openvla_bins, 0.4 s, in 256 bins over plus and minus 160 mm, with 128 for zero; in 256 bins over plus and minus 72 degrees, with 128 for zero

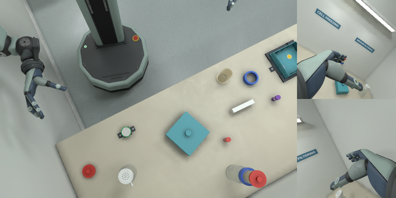R -282 5 709, 83 56 -2, -52 75 -42, 81, tips 13 -10 103, 18 89 104, 3 90 105, -11 90 102. L 218 -327 774, -59 80 -13, -80 -57 19, 81, tips 13 10 103, 18 -89 104, 3 -89 105, -11 -90 102. Base. Camera 1906, 1 -21 -98

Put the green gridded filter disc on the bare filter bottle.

128 128 128 128 128 128 255 128 128 128 128 128 128 128 128 128 128 128 128 128 128 128 128 128 128 255 128 128 128 128 128 128 128 128 128 128 128 128 163 176 124
